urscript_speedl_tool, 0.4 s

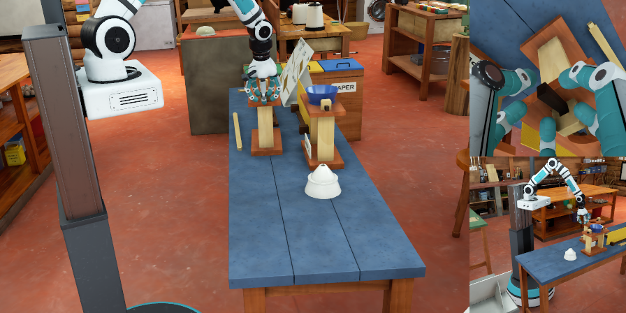R 73 475 1596, 2 98 20, 5 -20 98, 50, tips 0 -31 147, 29 -9 146, 22 30 147, -18 25 147, -29 -10 147. Base. Camera 713, -3 40 91, 100 7 0

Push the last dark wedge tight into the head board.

speedl(in_tool([-0.001, 0.000, -0.017, -0.62, 0.03, -0.01]), a=5)
rq_move(177)
set_thumb([0.000, 0.000, 0.000])
set_index([0.000, 0.000, 0.000])
set_middle([-0.003, -0.006, 0.000])
set_ring([0.000, 0.000, 0.000])
set_little([0.000, 0.000, 0.000])
set_base([0.000, 0.000, 0.000])
